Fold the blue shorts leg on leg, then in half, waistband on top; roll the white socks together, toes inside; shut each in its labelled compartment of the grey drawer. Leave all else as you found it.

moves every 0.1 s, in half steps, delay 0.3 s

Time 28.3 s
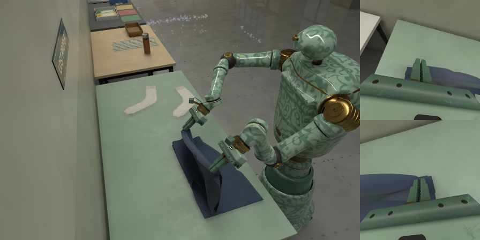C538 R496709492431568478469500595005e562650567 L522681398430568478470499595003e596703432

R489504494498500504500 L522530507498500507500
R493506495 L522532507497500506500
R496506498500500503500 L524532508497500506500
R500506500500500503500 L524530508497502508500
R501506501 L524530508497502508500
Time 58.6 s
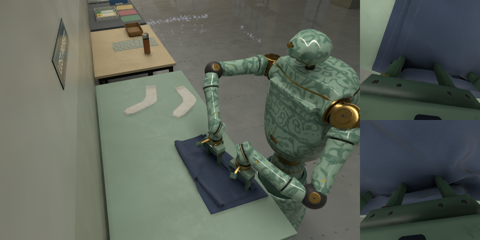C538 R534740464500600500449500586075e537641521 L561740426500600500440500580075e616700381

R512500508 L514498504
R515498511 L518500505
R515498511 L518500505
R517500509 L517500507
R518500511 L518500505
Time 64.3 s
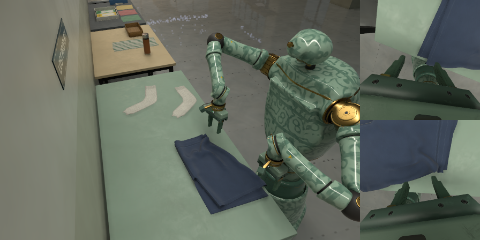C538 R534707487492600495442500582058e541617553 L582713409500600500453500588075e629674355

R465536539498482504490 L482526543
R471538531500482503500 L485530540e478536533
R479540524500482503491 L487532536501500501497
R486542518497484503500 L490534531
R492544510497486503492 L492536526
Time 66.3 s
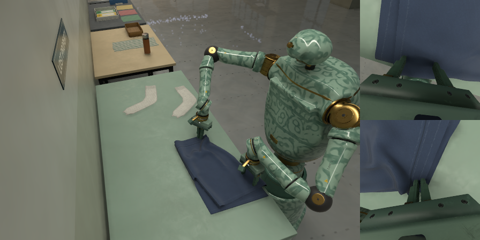C538 R519738505491599489420500560006e539638565 L573739433500600500453500588069e618697376

R500504500 L500502500
L500504500
R501502499
R501502499 L503502500
hold
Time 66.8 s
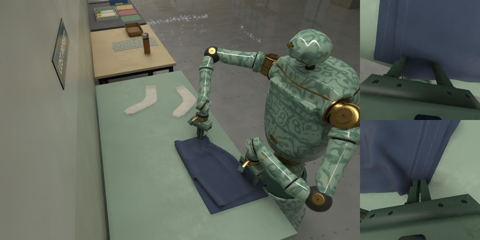C538 R519739505491599489420500560006e539639565 L573740433500600500453500588069e618698376

R500502500
L500504500
hold
R500502500
hold
L501502501
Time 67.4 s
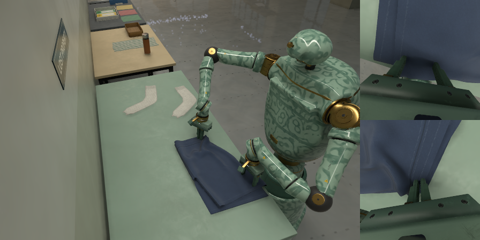C538 R519740505491599489420500560006e539639564 L573741433500600500453500588069e618698377

hold
hold
R500502500
R500504500
R500506500
hold
hold
R500506500
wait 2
L500502497500502500500
L502502493
L502502487500502500500
L501502486
L501502486499502499500
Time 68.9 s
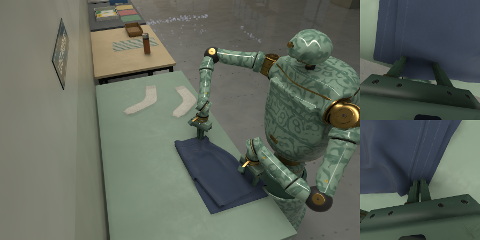C538 R519740505491599489420500560006e539640564 L573741433500600500453500588069e618698376

R500508500 L502502485499504499500
L501502483500504500500
R500506500 L501502483500504500500
L500502482
L500502482499502501500
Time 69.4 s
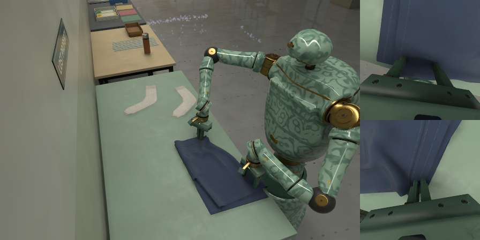C538 R519740505491599489420500560006e539640564 L573741429500600500456500590069e620697374

L502502482499504501500
L502502482499504499500
L501502483
L501502486500502500500
L501502486500504500500
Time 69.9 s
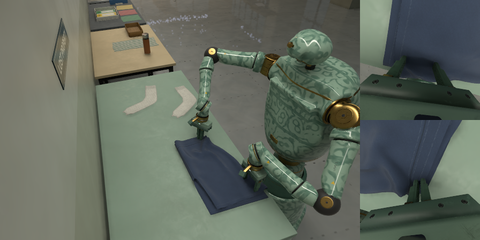C538 R519740505491599489420500560006e539640564 L573741425499600500458500591069e623696372

L502502485
L502502487
hold
hold
hold
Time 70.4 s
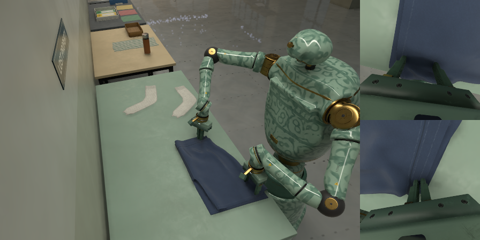C538 R519740505491599489420500560006e539640564 L574741421500600500461500592069e625695370

R500484500499500501503 L499478499499500501500
R500460500497500503514 L499454499497500503496
R497444500494502505500 L494444497495498510500
R494438500491502508512 L489444497491496517493
R490434501487500509500 L479444495489494521500
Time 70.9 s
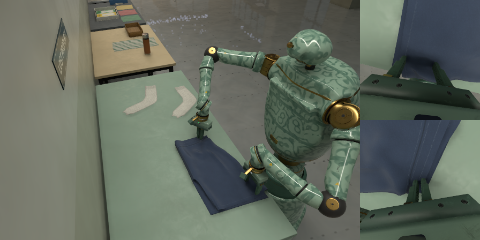C538 R519739505491599489420500560008e539639565 L574739421499600500461500592069e625694369

R486434502487500509513 L472446490491494519496e479476495
R483436505487500509500 L467448487491494519500e479478497
R481440506488500508510 L462450488491496519497e477478499
R480444507490500509500 L460456488491496519500
R480450507491500508500 L461464487492496518500
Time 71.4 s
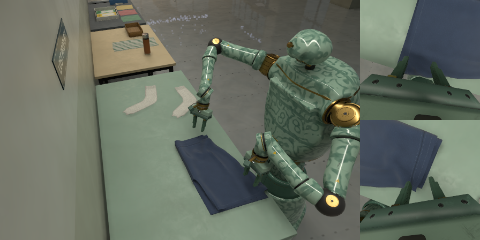C538 R516720505483596478421500561045e545631575 L568722418483598491457501590058e619686365

R487470504493500504500 L476480492495496510500
hold
hold
hold
hold
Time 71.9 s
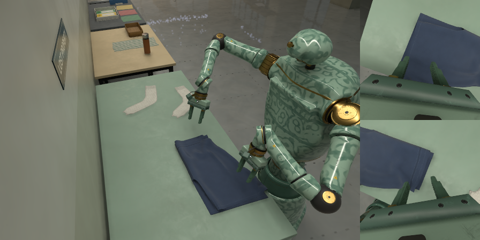C538 R512708507477593470421500561055e551628584 L560713416470594484453501588055e614681365

B500495503
B501487508
L500498503 B502479513
R498500504500500500500 B502471518
R500500503 B503463523
B504456526
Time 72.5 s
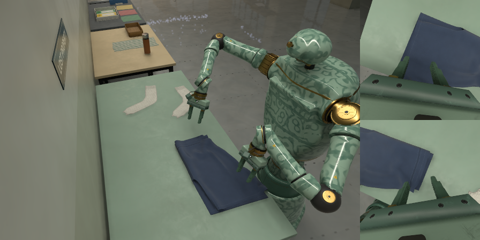C538 R511708507477593470420500560055e549628585 L560713416470594484453500588055e614681368

B504451529
B505448532
B505445534
B505443535
B505444534
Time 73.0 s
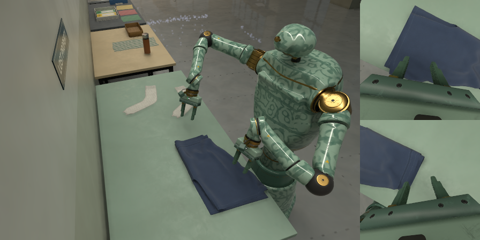C538 R500708515480593468415500552055e531628595 L557713429472594481444501583055e616681385

B505446533
B504449531
B504453528
B504459525
B503466520
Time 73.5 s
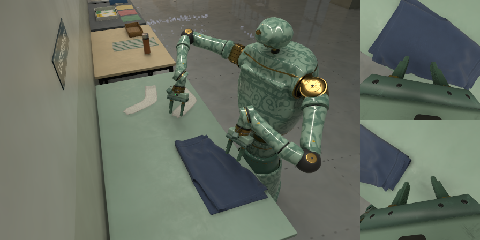C538 R484708523485593466409500541055e505628607 L552713446475594477434501575055e617681409

B502474515
B501483511
B500492505
hold
hold
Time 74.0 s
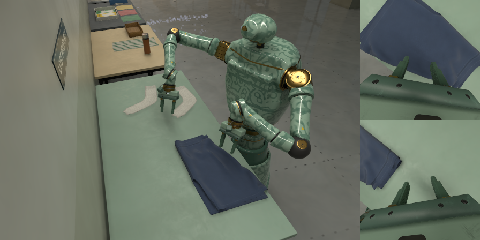C538 R473708528488593464405500533055e486628613 L547713456477594475428501569055e615681426

hold
hold
hold
R506498497497502497500
R512500492495508491500
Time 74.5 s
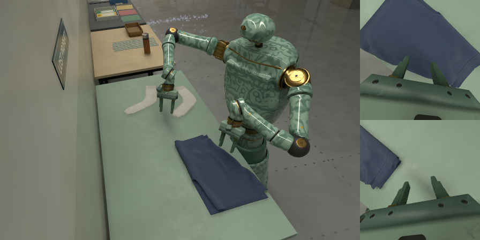C538 R472708528488593464405500532055e484628614 L547713457477594475427501568055e615681428

R522500486494514484500
R532500479491520475500e497502494
R541496471486528467500e496506493
R547492463484536458500e497510497
R555488459483542448500e495514491
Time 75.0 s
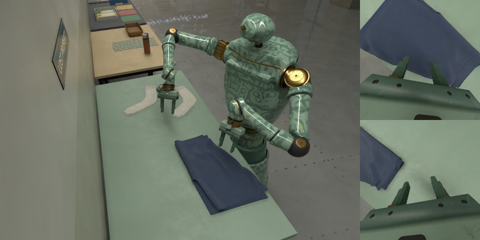C538 R474708526492592462407507537055e484629613 L547713457477594475427501568055e615681428

R558484453482548441500e495518491
R557476446484554434500e495518491
R557466441486560424500e495522494
R553458439487566414500e495526494
R543452437491570406500e495528494
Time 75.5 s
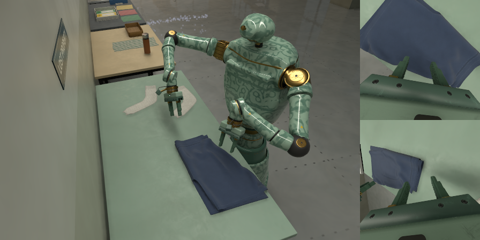C538 R488706516514584448439549562055e483632611 L547713457477594475427501568055e615681427

R529448436494572398500e495532491
R516446437497574392500
R502448442500576387500
R486452448503574381500
R471462453506574376500
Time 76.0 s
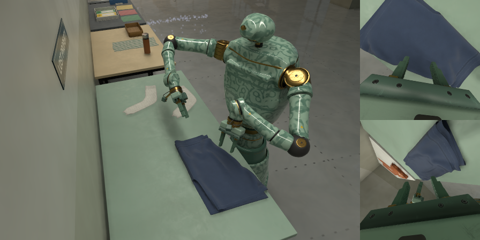C538 R500694499533557425537566566055e481638608 L547713457477594475427501568055e615681428

R460476461508572372500
R453492469508572372500
R450508480511570372500
R452524489512566373500
R458536498513564377500
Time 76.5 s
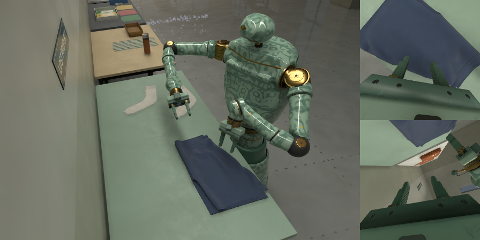C538 R495683485520529406595472511055e481647605 L547713457477594475427501568055e615681428

R464548505515564382500
R475556511516560389500
R486560518515556397500
R496560520516554405500
R506556522516550413500e506530500
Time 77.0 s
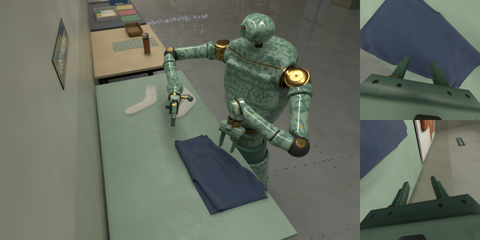C538 R483691482493534406500406466055e481656604 L547713457477594475427501568055e615681428

R513552523515544421500e507530502
R519546524515538430500e506522500
R522538521514534441500e504516499
R522532518514528453500e503514497
R521524514511522461500e503510497
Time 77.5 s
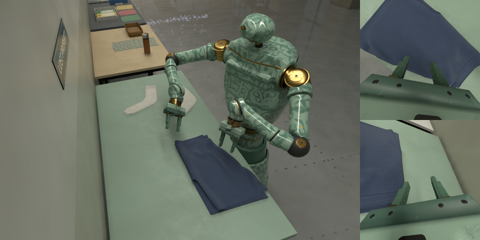C538 R482708488490557418415453478055e483664604 L547713457477594475427501568055e615681428

R515518511509516471500e503508500
R510510508507510481500e501504499
R507504505
hold
hold
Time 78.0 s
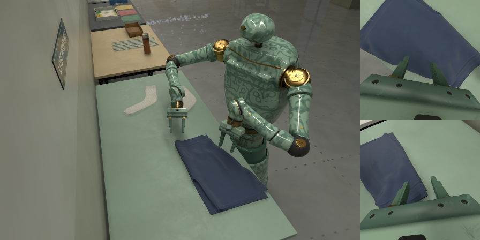C538 R487715492497568426400494498055e484667603 L547713457477594475427501568055e615681428

hold
hold
R499500501
R499498501
hold
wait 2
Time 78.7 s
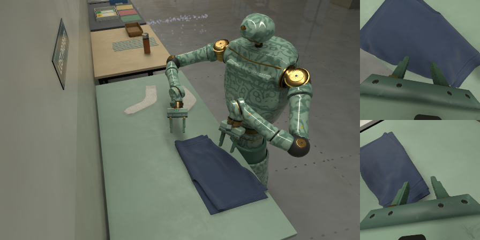C538 R488717493499569428400500501055e484668604 L547713457477594475427501568055e615681428

Le500508506
Le501526516
Le500540524
Le500542527
L487500509497500503500
R501500501 L465500526493500507500
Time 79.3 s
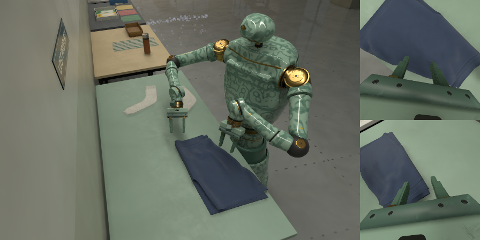C538 R488716493499569428400500501055e484667604 L547713457477594475427501568055e615684429

R500502500 L451500539490500509500
R500504500 L448498541490500509500e442510531
R501504499 L451500544488500511500e446514538
R503506497 L454502544489500512500e450514540
R503506497 L457502544489500512500e455516540
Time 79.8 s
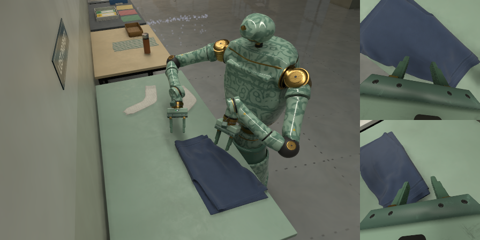C538 R488717493499569428400500501055e484668604 L540713462473592471427501568055e607690435

R502508496 L461504546488500514500e460516542
R502510496 L465506548488500514500e465516545
R503510497 L469508547488500514500
R503510494 L474508545488500514500
R503512494501502499500 L479508543487500512500
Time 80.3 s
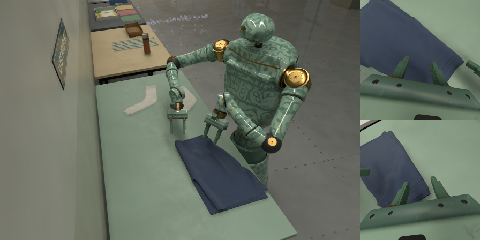C538 R488718492499569428400500501055e484669603 L528714473465586462427501568055e594693446

R502514496 L485512540490498509500
R503514494500500500500 L489518539494492508500
R505516493 L497528538494488505500e502540565
R505518493 L505536536497486503500e517552576
R502518493 L512542535497484503500e523546571
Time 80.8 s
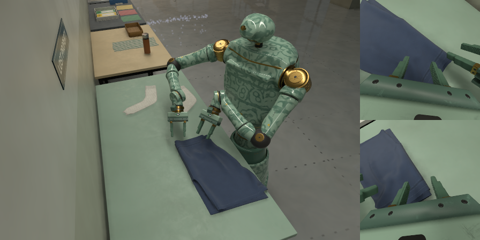C538 R489722491499570428400500502055e484671601 L520717486456575451426501567055e586698458

R502518493 L515544532497484503500e524538562
R503514494 L513534523499490501500e519524542
L507514510499496501500
L503504503
hold
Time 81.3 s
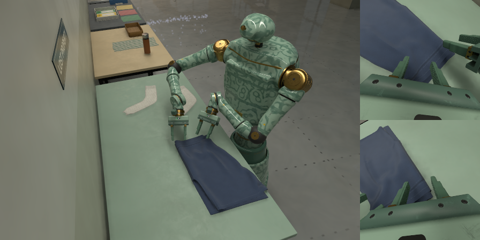C538 R489727488499570428400500501055e485674598 L522727496462572442417500555055e590709476

hold
R503506500 L501506499
R506514500 L501512499
R507518502 L501516499e504502496
R508520503 L501518499e506504497
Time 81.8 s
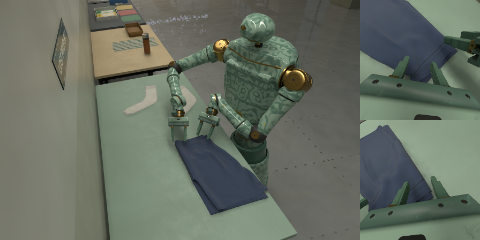C538 R489728488499570428400500502055e486674598 L522729498462572441416500554055e591710479

R508520503 L503518500e504502496
R507518502 L501518499e504502496
R506518500499500501500 L500518500e506502497
R506516500 L501516501e504502499
R504508502 Le503502497
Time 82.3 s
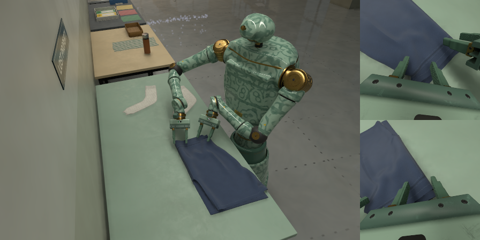C538 R491733489499570428400500501055e487677598 L523734497462571441416500554055e592710477

hold
L500500500
hold
hold
R501502501 L500502500
R501504501 L500504500
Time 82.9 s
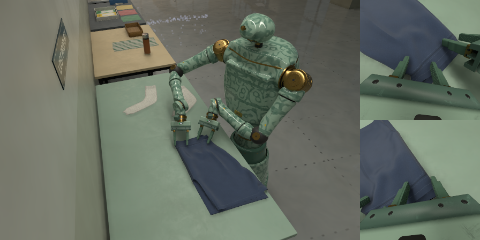C538 R492737489499569428400500501055e488680598 L523737497462572441416500554055e593711477

R500504500 L503504500
R501504499 L503504500
R503504500 L500506500
R501504501 L500506500501500499500
R500506500
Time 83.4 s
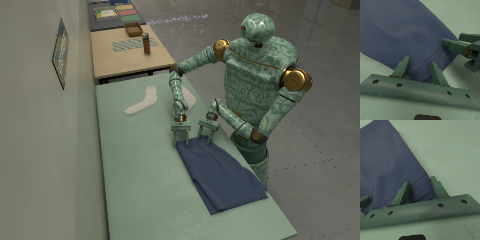C538 R492737489499569428400500501055e488680598 L523738497462572441416500554055e593711477

R500506500
R500506500 L500506500
R500506500
R500506500
hold
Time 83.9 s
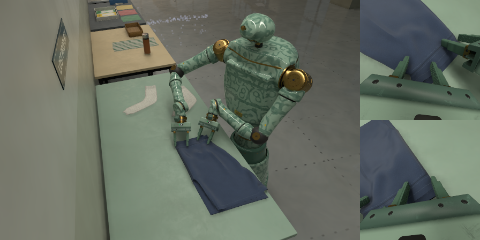C538 R492739489499569428400500501055e488681598 L523738497462572442416500554055e593710477

hold
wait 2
R500506500501500499492 L501504499501500499493
hold
R501506501 L500506500
R499506501501500501500
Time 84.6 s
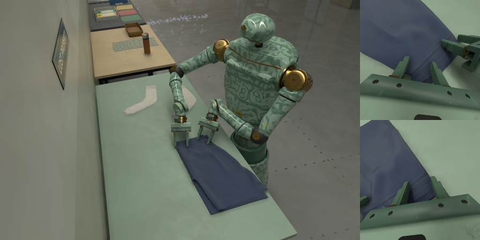C538 R492739489499569428400500501055e489681598 L523738497462572441416499554055e592710476

R499506501501500501495 L501506499500500497495
hold
R499506501
hold
R499506501501500501494 L501506499500500497493
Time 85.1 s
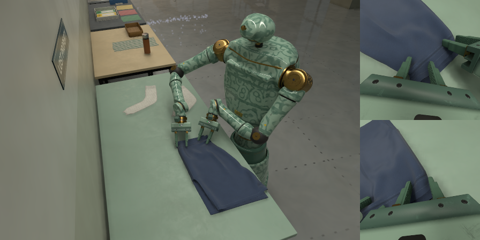C538 R493739489499569427400500501043e489681598 L522738497462572442416499554043e592710476

hold
R499506501
hold
R499506501503500500494 L501506499500500497495
hold
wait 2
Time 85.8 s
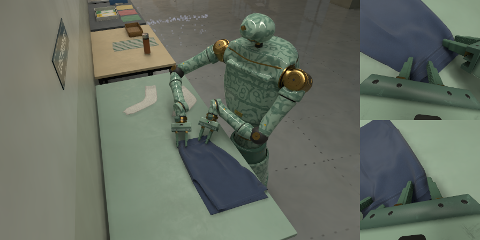C538 R493739489499569427400500501037e489681598 L522738497462572442416499554037e592710476

R499506501501502501494 L504506499500500497493
hold
hold
R496506501501500501500 L501506499
R497506500501500501494 L501506499500500497495
R499506501
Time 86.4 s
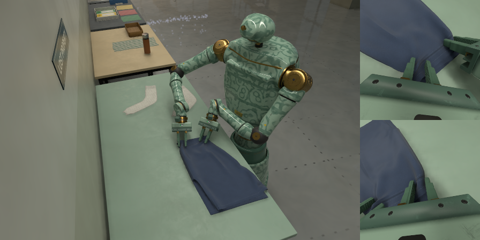C538 R493739489499569428400501501026e489681598 L522738497462572442416499554026e592710476

R496506501
hold
R496506501501500501494 L503506500500500497493
hold
R500500500500500500500 L500500500500500500500
hold
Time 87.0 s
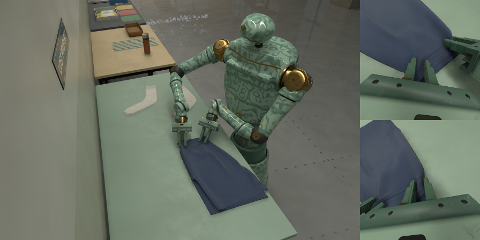C538 R494739489500569427400501501021e489681598 L522738497462571441416499554022e592710476

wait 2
L500502500
hold
R497502500
R497504500 L500504500
hold
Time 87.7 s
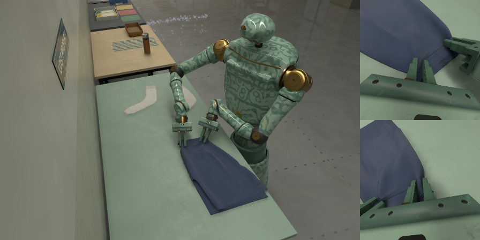C538 R494739489500569427400501501016e489681598 L522738497462571441416499554015e592710476

R497506500 L500504500
L501506499
R497504500501500501495 L501506499501500499495
hold
R497506500501500501495
hold
R497506500501502501496 L501506499499500499497
R497506500501502501496
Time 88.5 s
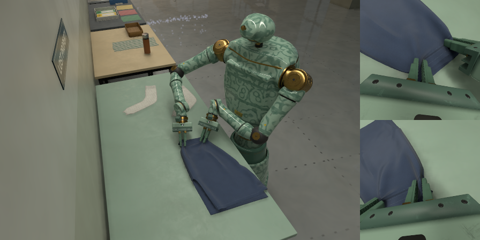C538 R494739489501568427400501500012e489681598 L522738497461571442416499554010e592710476

R494506500501500501496 L503506500501500499497
hold
hold
R493504501 L503506500
hold
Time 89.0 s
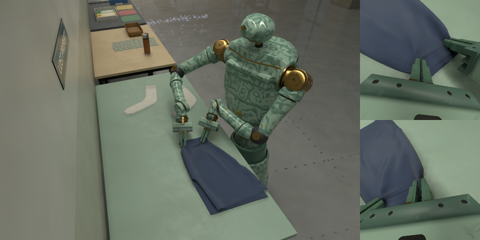C538 R495739489501568427400501500009e489682598 L522738497461571441416498554004e592710476

hold
hold
R492506500
L503508500
hold
L503506500
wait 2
R493496498506502503500 L504498499506500497500
R494488497511502506500 L503488497509500498500e513508502
R496480496514502506500 L503482494510498499500e515510508
R497476497514502506500 L504476496511498501500e515510508
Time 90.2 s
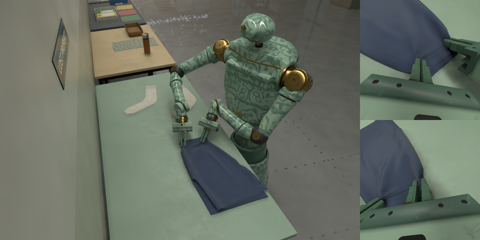C538 R495739489501568427400502500009e489681598 L522738497460571441416498554004e592710476

R499474496512502508500 L503476497513500502500e514508506
R499474496512500508500 L503476497511500501500e512508508
R499476496511500506500 L503478497511500501500e511508512
R497478497511502506500 L501480499510500502500e511508512
R499484499 L501488499506498500500e505506509
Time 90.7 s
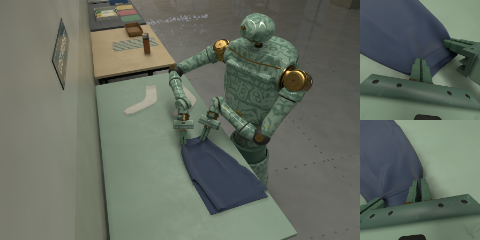C538 R495734488497577436400497501008e487678594 L522733496460577450416491554004e595712476

L503494500
hold
L501498501500500500500
hold
R497500500 L501502501
